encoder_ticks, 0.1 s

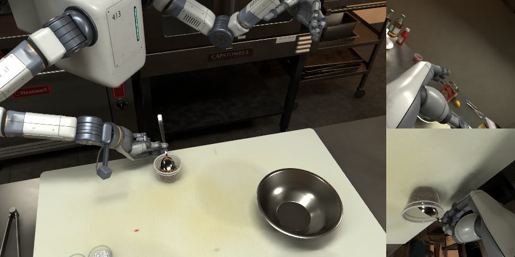R joints -52 69 18 136 89 -37 163, 311 -155 68, 68 72 -16, -38 16 -91, 0, tips 15 39 124, 24 51 125, 6 52 125, -11 43 56, -22 42 51. L joints 51 21 0 90 85 -72 45, 530 82 392, -10 -99 -13, -99 12 -11, 96, tips 15 12 123, 21 -106 124, 4 -106 125, -13 -107 122, -28 -104 102. Torso joints 665. Camera 718 -714 785, -35 64 -69, 87 50 1
1458,2837,2253,3590,3058,1627,3908,0,15,39,124,24,51,125,6,52,125,-11,43,56,-22,42,51,2629,2287,2044,3067,3015,1224,2564,96,15,12,123,21,-106,124,4,-106,125,-13,-107,122,-28,-104,102,665

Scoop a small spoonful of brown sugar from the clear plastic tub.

1463,2796,2252,3622,2948,1599,3923,0,17,56,117,22,44,122,6,45,121,-11,43,56,-21,42,52,2631,2287,2044,3066,3015,1223,2566,96,15,12,123,21,-106,124,4,-106,125,-13,-107,122,-28,-104,102,664
